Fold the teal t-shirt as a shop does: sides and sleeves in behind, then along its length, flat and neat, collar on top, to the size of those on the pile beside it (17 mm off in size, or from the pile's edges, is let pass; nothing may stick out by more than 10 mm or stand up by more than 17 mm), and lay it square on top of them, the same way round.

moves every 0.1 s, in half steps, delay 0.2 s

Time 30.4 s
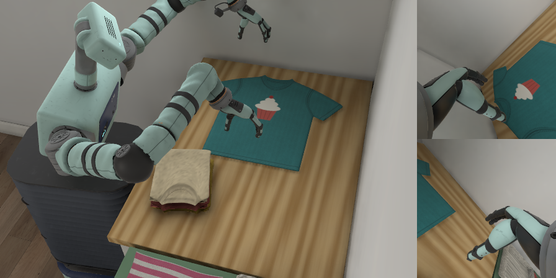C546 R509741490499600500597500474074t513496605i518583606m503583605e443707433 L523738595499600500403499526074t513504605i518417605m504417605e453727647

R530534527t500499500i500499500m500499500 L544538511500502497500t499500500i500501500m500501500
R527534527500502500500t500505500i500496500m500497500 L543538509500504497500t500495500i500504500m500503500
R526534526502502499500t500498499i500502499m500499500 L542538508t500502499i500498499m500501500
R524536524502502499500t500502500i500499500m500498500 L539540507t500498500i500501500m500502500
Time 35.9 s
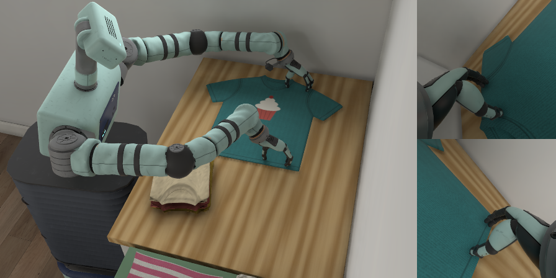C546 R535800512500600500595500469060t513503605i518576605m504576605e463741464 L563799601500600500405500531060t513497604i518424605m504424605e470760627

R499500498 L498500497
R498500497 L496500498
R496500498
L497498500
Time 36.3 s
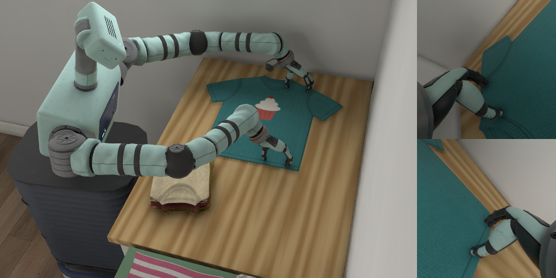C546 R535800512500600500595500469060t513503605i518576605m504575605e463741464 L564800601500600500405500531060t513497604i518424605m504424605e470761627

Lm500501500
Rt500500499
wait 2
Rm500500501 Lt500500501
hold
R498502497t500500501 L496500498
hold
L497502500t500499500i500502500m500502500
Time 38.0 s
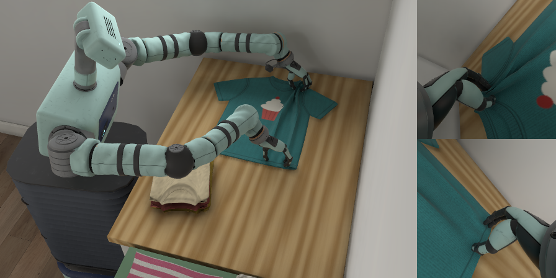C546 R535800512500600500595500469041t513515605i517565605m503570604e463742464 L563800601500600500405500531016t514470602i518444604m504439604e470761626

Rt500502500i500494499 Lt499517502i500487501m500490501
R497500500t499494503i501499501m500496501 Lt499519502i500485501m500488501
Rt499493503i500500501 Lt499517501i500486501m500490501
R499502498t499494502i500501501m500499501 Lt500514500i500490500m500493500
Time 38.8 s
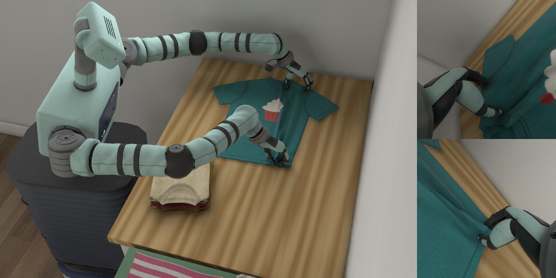C546 R535800512500600500595500469011t513530603i517551603m503554604e463742464 L563800601500600500405500531056t513495604i518426605m503427605e470761627

Rt500485501i501514501m500511501 L499504498t501471496i500518498m500509498
Rt500484501i500515501m500513501 L499504498501500502500t503462490i500524495m501513497
Rt500486500i500514500m500512500 Lt503470490i499520495m500513498
Rt500489500i500511500m500510500 Lt501488496i500510498m500509499
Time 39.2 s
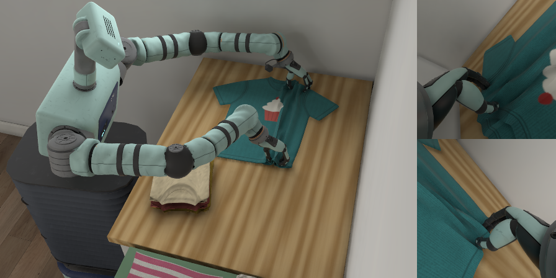C546 R535800512501600500595499469027t513520604i518559605m503560605e463742464 L563800601500600500405500531029t513478603i518438604m503433604e470761626

R498504497t500491500i500508500 L497500500t499503503i500503501m500505501
Rt500493500i500506500m500505501 Lt499507504i500501501m500502502
R498502497i500503500 L497502500t499507503i500500501
Rt500499500i500502500 Lt499505502m500501501
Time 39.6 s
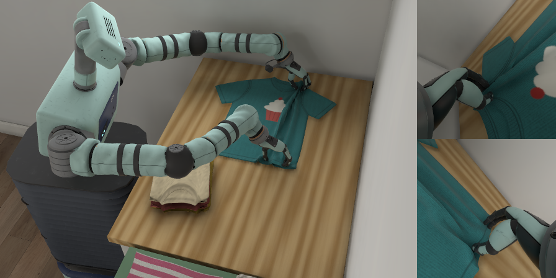C546 R535800512500600500595500469049t513509604i518571605m503570605e463742464 L563801601500600500405500531006t514464600i518447603m504444603e470761626

Rt500511500i500494500m500498500 Lt500504502i500499501
R499504498t501523497i500487499m500494499 Lt500504502
Rt502532493i500480497m500490498 Lt500504501i500498501
Ri500484497m500490498
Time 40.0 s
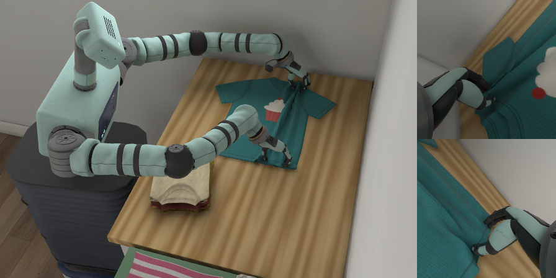C546 R535800512501600500595499469046t513511604i518569605m504570605e463742464 L563800601500600500405500531011t513470603i517448604m504445604e470761626

Rt501512496i500491498m500494499 Lt500504501m500499501
R497500500t499494502i500502501m500500501 L497502500t499508501i500493501m500496501
Rt498481505i500510502m500505502 Lt499513501i500489501m500491501
Rt498477505i500512502m500506502 Lt499514501i500488501m500490501
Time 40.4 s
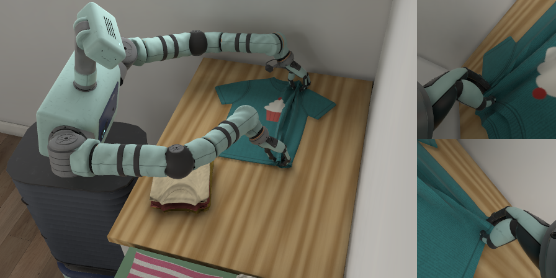C546 R535801512500600500595500469007t515537599i518553603m504560603e463742464 L563800601500600500405500531013t513472603i517448604m504445604e470761626

Rt499483503i500511502m500506502 Lt500512501i500489501m500491501
Rt500488501i500509501 Lt500510500i501492500m500493500
Rt500492501i500506501m500503502 Lt500508500i501493500
Rt500494500i500505500m500503501 Lm500496500
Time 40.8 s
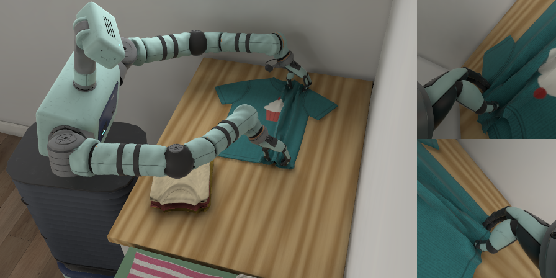C546 R535800512500600500595500469036t513516604i518564605m504565605e463742464 L563800601500600500405500531036t513485604i517436605m504436605e470761626

Rt500503500i500499500m500501500 Lt500497500i500500501m500499500
Rt501513498i500493499m500497499 Lt501484498i499509499m500504500
Rt502523496i500486498m500494499 Lt502471494i499518497m500509499
Rt503531491i500480496m500490498 Lt503465488i499523494m500512497
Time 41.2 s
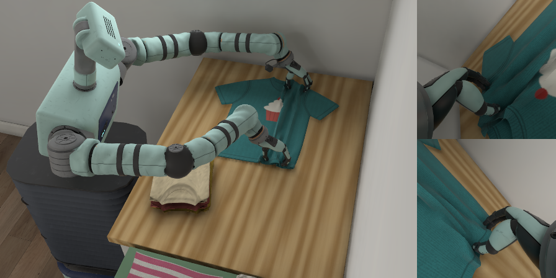C546 R535800512501600500595499469041t513513604i518567605m504565605e463742464 L563800601500600500405500531043t512488604i518433605m504432605e470761626

Rt502527490i499481495m500489498 Li500518495m500512498
Rt501514495i499489497m500491499 Lt501489496i500510497
R496502498t500502500i500496499m500497500 Lt500498501i500505500m500502501
Rt499498502i500498500m500500501 L497502500t500502502i500503500
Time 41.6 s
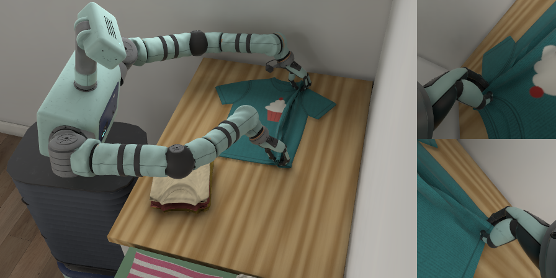C546 R535801512500600500595500469002t514538599i517552603m504554603e463742464 L564801601500600500405500531003t514462599i517448603m504445603e470761626

Rt499496502i500499500 Lt499504502i500502500m500501501
Rt499495502i500500501m500500501 Lt499505502i500501500
R499504498t499495502i500501501 L497504500t499505502i500500501m500500501
Rt499495502i500502501m500501501 Lt500505502i500499501m500499501
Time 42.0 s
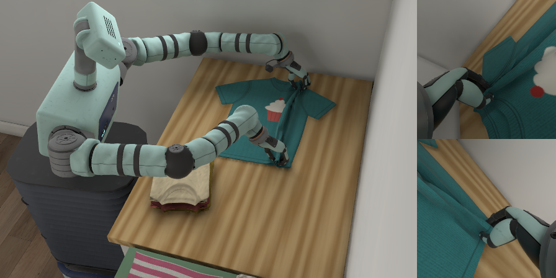C546 R535801512501600500595500469005t514535601i517552603m504553603e463742464 L564801601500600500405500531006t514466601i517448604m504446604e470761626

Li500498501
Rt500493502i500504502m500503502 Lt500506502i500497501m500498501
Rt500490502i500506502m500505502 Lt499509502i500495501m500497501
Rt500489502 Lt499510501i500494501m500496501
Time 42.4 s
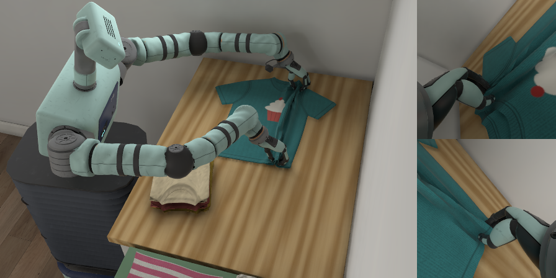C546 R535800512501600500595499469008t513532603i517552604m504553604e463742464 L563800601500600500405500531010t513470603i517448604m504445604e470761626

Rt499490501i501506501m500505501 Lt499509501i500494501
Rt499491501i501506501m500505501 Lt500509501i501494501m500497501
R499506498t499492501i501506501 L499504498t500507501m500497501
Ri500506501 Lt500507501i501495501
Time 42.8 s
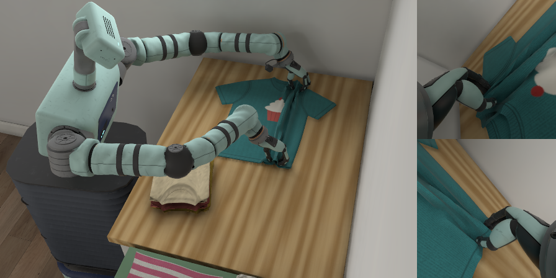C546 R535800512501600500595499469020t513524604i518555605m504556605e463742464 L563800601500600500405500531020t513476604i517445605m504443605e470761626

R499504498t500501500i500501500m500501500 Lt500498500i500499500m500499500
Rt501511498i500494499m500497500 Lt501489498i499506499m500503499
Rt502520495i499487497m500494499 Lt502480494i499512497m500506498
Rt503526490i499483494m500491497 Lt503475491i499516495m500508498
Rt503525488i499483493m500490497 L497502500t503475488i500516493m500509497
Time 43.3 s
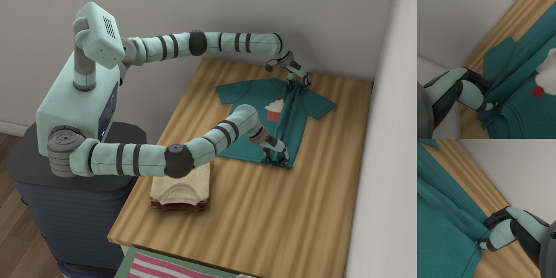C546 R535800512500600500595500469022t513523604i518557605m504558605e463742464 L563800601500600500405500531022t513477604i518443605m504443605e471761626

Rt502518492i500487495m500494498 Lt502481491i500513495m500507498
Rt503521489i500484493m500494498 Lt503478489i499516494m500507498
Rt503522488i499483493m500493498 L497502500t502477488i498517493m500507498
R499504498t501520489i496484493 Lm501508498
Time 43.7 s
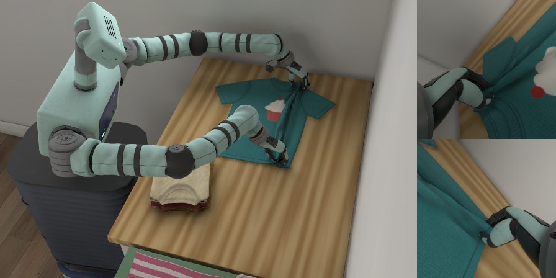C546 R535801512500600500595500469001t514536601i517549603m504550603e463742464 L564801601500600500405500531002t514465601i518451603m503449603e470761626

Rt500517492i494488496m500496499 Lt503481491i502515494m501506498
Rt501513495i497489497m500497500 Lt503485494i503513496m501505499
Rt502509497i501491497m501499500 L497504500t502488495i503510497m500504499
Rt502515493i499487495m501496499 Lt502481491i502516494m500507498
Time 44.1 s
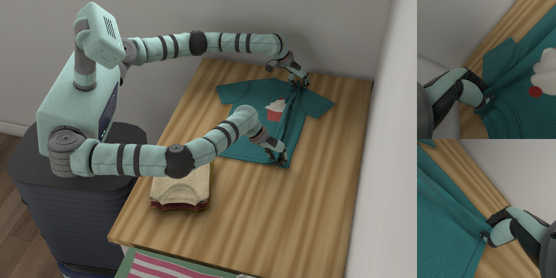C546 R535800512501600500595500469000t512537601i516549604m503547603e463742464 L563801601500600500405500531001t513464602i514451604m504451604e470761626

Rt502515494 Lm500507497
Rt503522488i498483492m500493497 Lt503475486i499519491m500509496
Rt504526485i498480490m500492496 Lt502473484i497520490m500510495
hold
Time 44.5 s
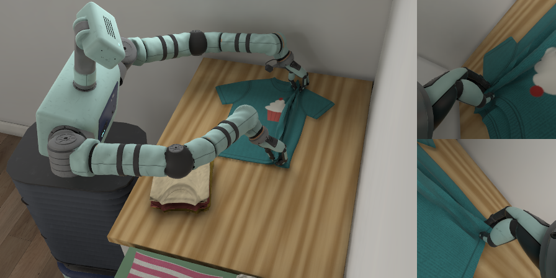C546 R535800512501600500595499469000t513536602i519548604m504547603e463742464 L563800601500600500405500531001t515465602i520452604m504451604e470761626

R499504498
Rt504526485i498479490 L498504501t503472484i499521490
hold
Rt505527484m501492496
Ri498478489
R499504498
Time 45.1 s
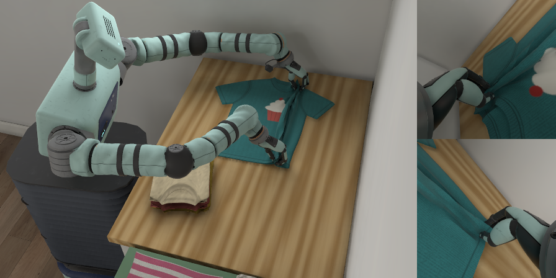C546 R535800512501600500595499469000t513536602i518548605m503547603e463742464 L563800601500600500405500531000t514465602i517451605m503452604e470761626

hold
Rm501491496
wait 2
R499496498 L498496501
R499488498 L498488501
R498474497 L500474500i499522489m501510495
R496460498498500501500 L499460498
R496452498 L496450498
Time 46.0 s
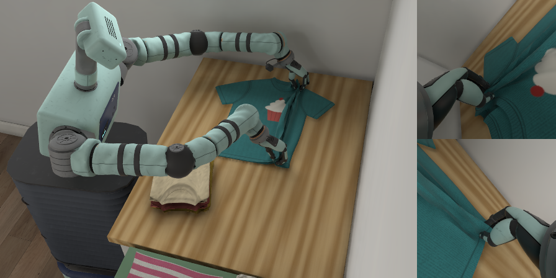C546 R536799512500600500595500469000t513536602i518548605m503546604e463741464 L564799601500600500405500531000t514464602i517451605m502452604e470760626

R496450498 L496448498500498500500
R498450497 L499448498
R500450497500500497500 L502448499500500497500
R502450499499500493500 L502448499499500493500
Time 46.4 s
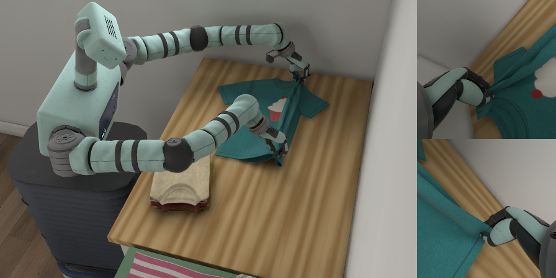C546 R535789512500600499595500469000t513536602i518548605m503546604e463735464 L564789601500600500405500530000t514465602i517451605m502453604e471756627

R502448499497500490500 L502448499497500490500
R502448499496500488500 L502448499496500488500
R503448498496500485500 L503448498496500485500
R506450498495500484500 L505448496493500482500
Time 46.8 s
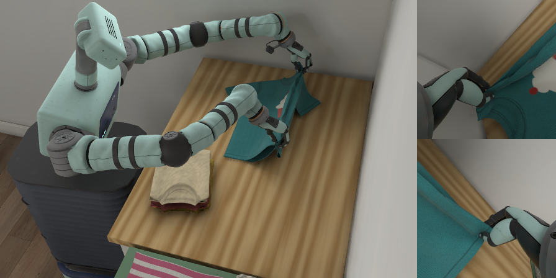C546 R536778512505600498595494469000t513536602i518548605m503546604e462728463 L565778601505600499405506530000t514464602i517451605m502453604e472752627

R506450498493500482500 L506450498495500481500
R506450498495500481500e495472507 L506450498495500481500
R507450497494500479500e493466511 L505450496492500481500
R507450497493500482500e492468512 L506452498493500482500
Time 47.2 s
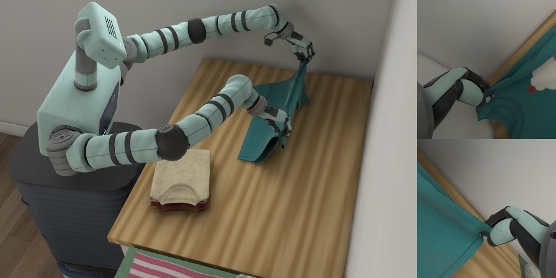C546 R539767512518598494593481470000t513536602i518548605m503546604e461722463 L568767600519598495407519530000t514464602i517451605m502453604e470750630

R509450498493500482500e493474513 L507450497495500481500
R510452497495500484500e492476512 L507450497496500483500
R509454495496500485500e493476513 L509452498496500485500
R509454495496500485500e494482512 L509452495494500487500t503472484
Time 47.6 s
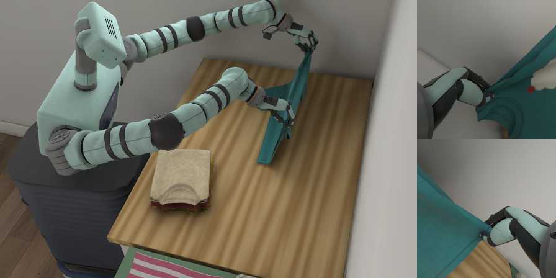C546 R542757511532594489590466471000t513536602i518548605m503546604e458714465 L570757600532594490410534529000t514464602i517451605m502453604e469749632

R512454496496500485500 L511452494496500485500
R513452494496500485500 L513452494496500485500
R513452494494500487500e494486515 L513454494494500487500
R515454493496500488500e496486521 L515454493496500485500t503472483i499524488
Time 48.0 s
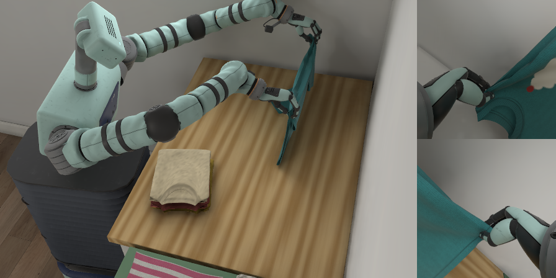C546 R545746511542590486585456473000t513536602i518548605m503546604e457708467 L573746599542590487414544528000t514464603i517450605m502453604e470747630

R515454493497500487500e498494514 L515454493496500485500m502510495
R518456493497500487500e501500514 L518454493497500487500
R519454492497500487500e500498516 L519452492497500487500
R519456492494500487500e501500520 L518454491496498488500
